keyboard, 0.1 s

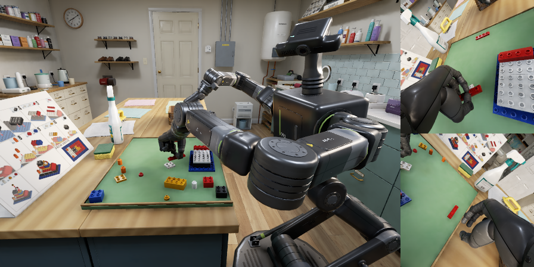R -42 278 935, -3 100 -1, -98 -3 -21, 15, tips 15 32 124, 24 62 125, 6 62 125, -10 40 66, -22 39 60. L -87 337 641, -3 100 4, 59 5 -80, 0, tips 17 -38 106, 20 -53 108, 7 -44 67, -10 -42 59, -21 -41 54. Base. Camera 392, 0 35 94, 100 -1 0

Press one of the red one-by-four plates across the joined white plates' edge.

L> d8 r2 w5 q6 middle 0 0 -1
